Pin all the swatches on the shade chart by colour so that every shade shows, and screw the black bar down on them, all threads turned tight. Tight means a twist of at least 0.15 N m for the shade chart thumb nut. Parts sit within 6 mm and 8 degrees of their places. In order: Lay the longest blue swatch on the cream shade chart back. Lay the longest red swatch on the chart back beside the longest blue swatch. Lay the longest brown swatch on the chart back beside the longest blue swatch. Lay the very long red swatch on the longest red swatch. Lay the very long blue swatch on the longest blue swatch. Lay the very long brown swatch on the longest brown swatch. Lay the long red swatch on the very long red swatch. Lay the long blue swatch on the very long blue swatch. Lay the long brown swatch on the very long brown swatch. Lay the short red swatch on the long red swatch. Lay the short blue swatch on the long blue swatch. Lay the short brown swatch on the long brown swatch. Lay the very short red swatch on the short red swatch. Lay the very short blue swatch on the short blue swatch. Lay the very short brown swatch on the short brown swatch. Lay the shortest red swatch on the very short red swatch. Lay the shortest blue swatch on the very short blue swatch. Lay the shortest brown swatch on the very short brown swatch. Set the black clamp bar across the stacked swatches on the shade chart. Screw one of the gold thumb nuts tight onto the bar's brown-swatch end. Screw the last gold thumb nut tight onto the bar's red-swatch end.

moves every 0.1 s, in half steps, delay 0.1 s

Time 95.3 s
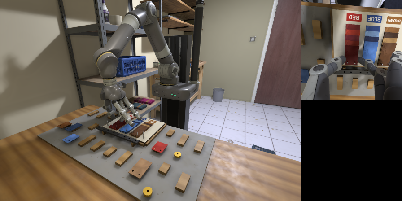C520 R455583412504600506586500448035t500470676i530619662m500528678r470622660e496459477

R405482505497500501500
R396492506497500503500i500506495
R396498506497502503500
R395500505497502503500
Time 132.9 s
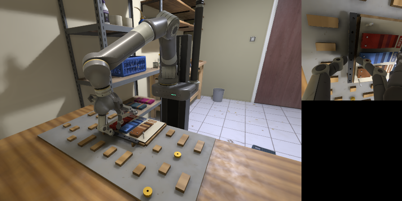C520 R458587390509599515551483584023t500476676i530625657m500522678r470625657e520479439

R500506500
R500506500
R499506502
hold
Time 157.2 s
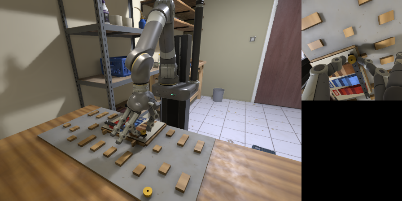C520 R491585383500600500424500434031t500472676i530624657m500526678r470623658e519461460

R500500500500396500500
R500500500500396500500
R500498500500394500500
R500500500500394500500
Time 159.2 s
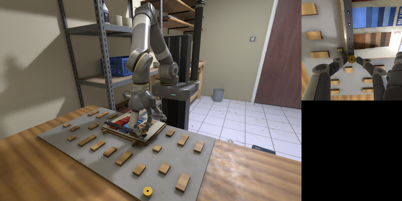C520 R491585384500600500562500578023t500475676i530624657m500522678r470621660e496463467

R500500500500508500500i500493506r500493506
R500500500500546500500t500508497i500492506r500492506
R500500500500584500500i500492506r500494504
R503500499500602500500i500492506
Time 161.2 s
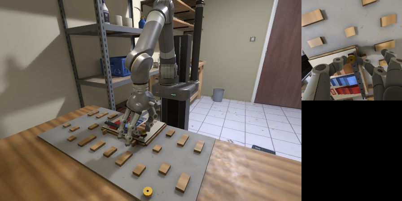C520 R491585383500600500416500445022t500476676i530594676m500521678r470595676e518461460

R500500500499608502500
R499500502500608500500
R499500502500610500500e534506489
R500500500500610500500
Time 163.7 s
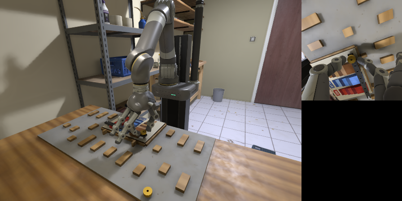C520 R491585383500600500423500436032t500471676i530624657m500526678r470625657e520461460

R500500500500394500500
R500500500500396500500
R500500500500398500500
R500500500500398500500
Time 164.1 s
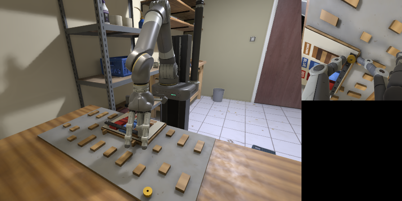C520 R491585383500600500494500400032t500471676i530624657m500526678r470625657e514461462

R500500500500396500500
R500500500500396500500
R502500501502396501500
R501500503502396501500
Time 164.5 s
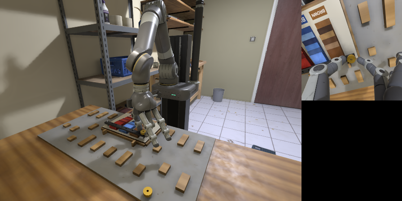C520 R491585383500600499567500426032t500471676i530624657m500526678r470625657e509461464

R500500500501396498500
R500500500501398498500
R499500502500398500500
R500500500500396500500
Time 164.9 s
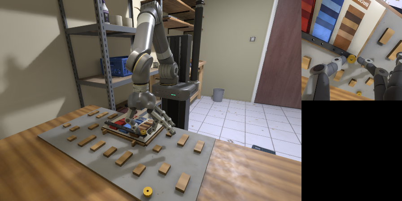C520 R491585383500600500600500496032t500471676i530624657m500526678r470625657e503462465

R500500500500396500500
R500500500500396500500
R499500502500410500500t500505500m500494500
R499500502500450500500
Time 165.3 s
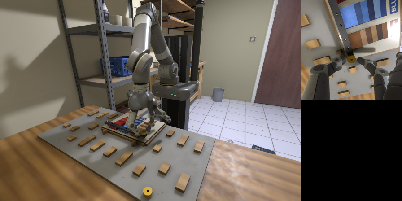C520 R491585384500600500573500568032t500471676i530624657m500526678r470625657e498463467

R500500500500484500500m500494500
Rt500504500m500494500
Rt500501500m500497499
Rt500504499i500497502m500493497r500497503
Rt500506497i500493506m500489495r500493506
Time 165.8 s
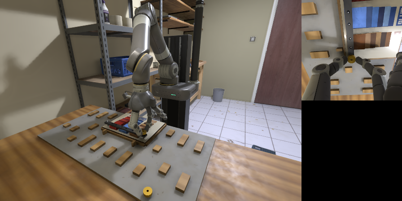C520 R491585384500600500562500578022t500476676i530624657m500521679r470625657e496464467

R500500500500514500500t500507497i500492506m500488495r500493506
R500500500500552500500t500508498i500492506m500488496r500492506
R501500498500588500500i500492506r500492506
R501498498500604500500t500507498i500492505r500492506
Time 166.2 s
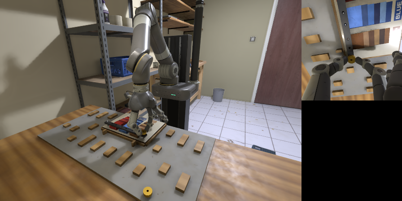C520 R491585384500600500575500566020t500477675i530616663m500520678r470618663e497463467

R500500500500606500500i500492505r500492505
R500500500500606500500i500492505r500492505
R501500498500608500500i500493504r500492505
R501500498500608500500i500493504r500492505
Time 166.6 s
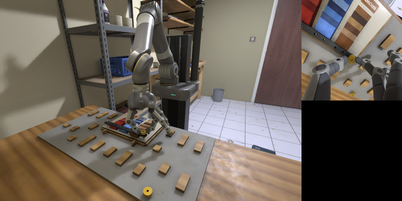C520 R491585384500600500600500491020t500477676i530607670m500520678r470608670e503462465

R500500500500606500500i500493504r500492504
R500500500500606500500i500494503r500495502
R500500500500606500500i500494503r500497501
R498500499500606500500r500496501
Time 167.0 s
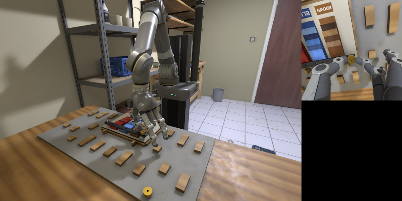C520 R491585383500600500561500421020t500477676i530599674m500520678r470598675e508461464

R498500499500606500500
R500500500500606500500
R500500500499608502500
R500500500499608502500
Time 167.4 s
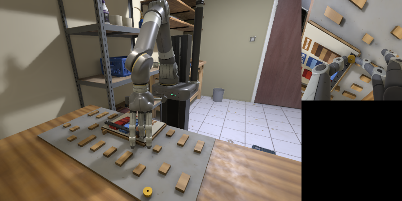C520 R491585383500600501485501401020t500477676i530595676m500520678r470594676e514461462

R500500500498606499500
R499500502498606499500
R499500502500606500500
R500500500500608500500
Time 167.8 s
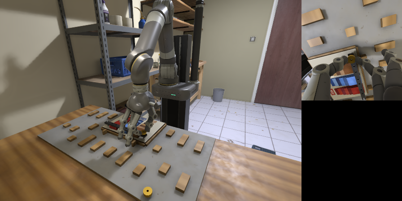C520 R490585383500600500417500444020t500477676i530595676m500520678r470594676e519461460

R500500500500608500500
R499500502500606500500e535504490
R500500500499606502500
R502500501499606502500
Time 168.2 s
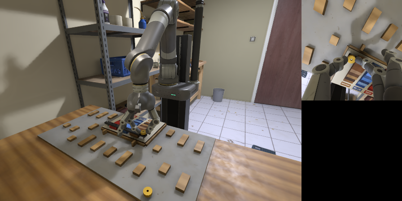C520 R490585384501600500403500523020t500477676i530595676m500520678r470594676e525462458

R502500501500606500500
R500500500500606500500
R500500500500596500500t500505498m500492497
R502500501500558500500t500501499m500498499
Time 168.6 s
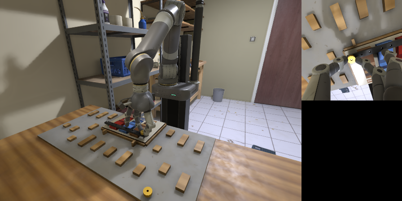C520 R490586384500600500450500587020t500477675i530595676m500520678r470594676e532463456

R500500500500520500500t500499500m500501500
Rt500497500m500502500
Rt500496500m500503500
Rt500496500m500503500
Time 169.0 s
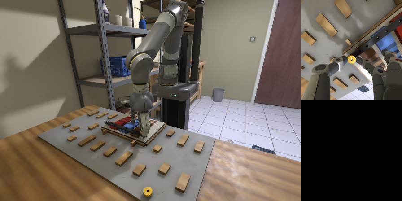C520 R491585384500600500474500597023t500475675i530595676m500522678r470594676e535464455

Rt500498500i500505497m500504500r500506498
R500500500500488500500t500499500i500516492r500518491
R500500500500450500500i500517491r500520489
R498498499500412500500i500520488r500518489
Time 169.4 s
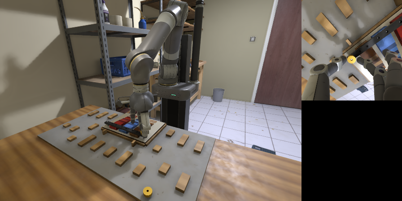C520 R491586384500600500471500596030t500472675i530601673m500526678r470601673e534464455

R498498499500394500500i500515489r500514490
R500500500500392500500i500511491r500509492
R500500500500392500500i500506495r500506495
R500500500500392500500i500503497r500504496
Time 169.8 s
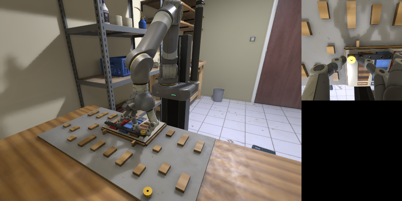C520 R490586384500600500414500551031t500472676i530621660m500527678r470621660e528462457

R500498500500394500500r500503497
R500500500500394500500r500504496
R500500500500394500500i500504496r500503497
R500500500500394500500i500505496r500503497
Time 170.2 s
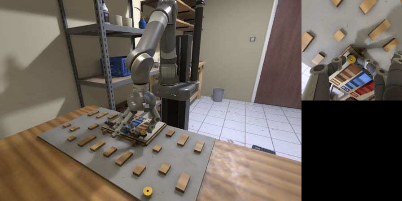C520 R490585383500600500404500471031t500472676i530621660m500527678r470620661e522461459

R500500500500394500500r500503497
R500500500502392501500i500503497
R500500500502392501500r500503497
R501500498501394498500
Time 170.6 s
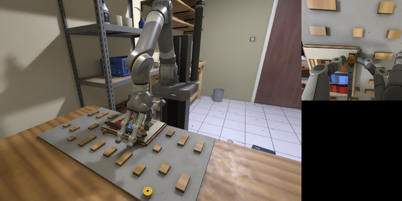C520 R491585383499600500456500410031t500472676i530625657m500527678r470619662e516461461

R500500500501394498500r500503497
R500500500500394500500r500503497
R502500501500394500500r500503497
R502500501500394500500
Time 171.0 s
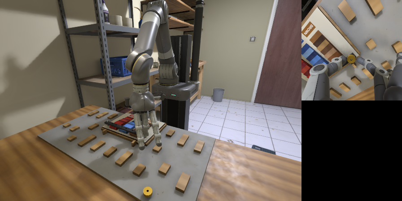C520 R491585383500600500536500407031t500472676i530625657m500527678r470617664e511461463

R499500502500394500500r500505496
R499500502502394501500
R499500502502394501500
R500500500500394500500r500505496
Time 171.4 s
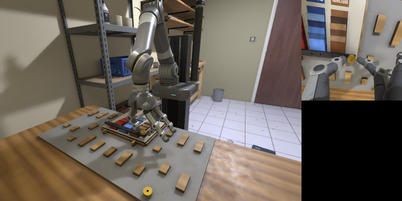C520 R491585384500600500592500462031t500472676i530625657m500527678r470619663e505462465

R500500500500394500500r500505496
R500500500500392500500
R500500500500394500500
R499500502500404500500t500504501m500494500
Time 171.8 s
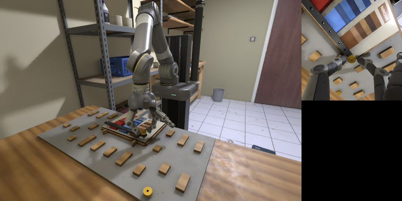C520 R491585384500600500591500542031t500472676i530625657m500527678r470623658e500463466

R499500502500442500500
Rt500505500m500494500
Rt500506500m500494500
Rt500502499m500498499
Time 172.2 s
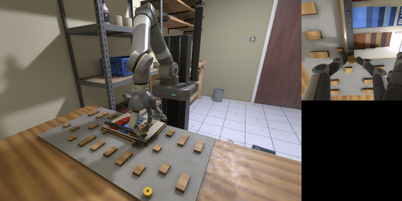C520 R491585384500600500562500578023t500475676i530625657m500522678r470623659e496464467

Rt500504499i500498502m500494498r500501499
R500500500t500506498i500493506m500490496r500497502
R500500500500510500500t500508497i500493506m500487495r500493506
R500500500500548500500i500492506r500491507
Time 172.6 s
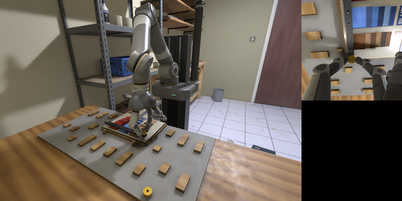C520 R491585384500600500564500577021t500476676i530621660m500520678r470619662e496464467

R500500500500586500500t500509497i500492506r500493505
R501498498500602500500i500492506r500494504
R501498498500606500500i500492505r500494504
R500500500500608500500i500492505r500494504
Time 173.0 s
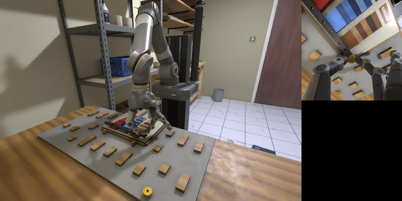C520 R491586384500600500597500524020t500477676i530612667m500520678r470610669e500463466

R501498498500608500500i500492505r500494503
R501498498498608499500i500492505
R500500500498606499500i500492505r500497501
R500498500500606500500i500494503r500495503
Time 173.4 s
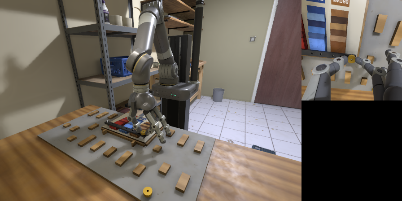C520 R491586383500600500583500444020t500477676i530602673m500520678r470603672e506462464

R500498500500608500500r500494503
R500500500500608500500
R500500500500606500500i500498501
R498498499500606500500i500497501r500497501
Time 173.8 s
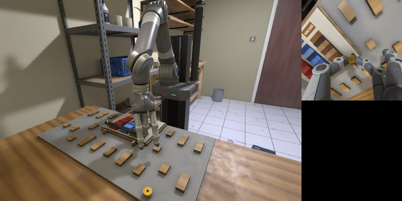C520 R491586383500600500516500401020t500477676i530597675m500520678r470597675e511461463

R498498499500608500500
R500500500500608500500
R500498500500606500500
R499498502499606502500
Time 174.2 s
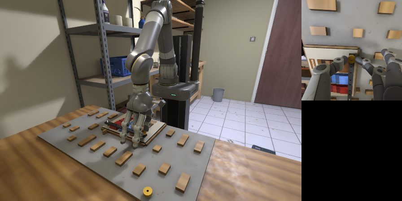C520 R491586383500600501438501421020t500477676i530594676m500520678r470595676e516461461

R499500502499608502500
R499498502498608499500
R499498502498606499500
R499498502500606500500
